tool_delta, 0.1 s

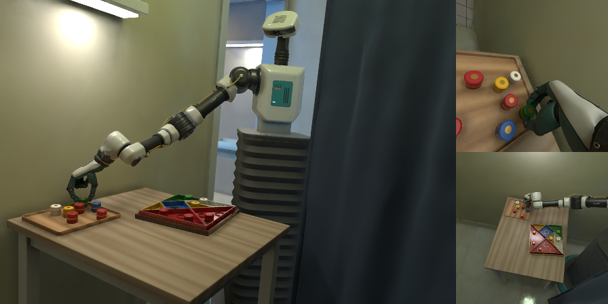R -476 363 1148, 0 100 0, -98 0 -17, 27, tips 15 25 124, 24 66 125, 7 66 125, -10 40 66, -21 39 59. Base. Camera 1206, 1 14 99, 100 -9 0

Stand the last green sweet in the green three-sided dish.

R500492473499501501484t501510498i499497499m499496498r500500497l501500497 B500500500
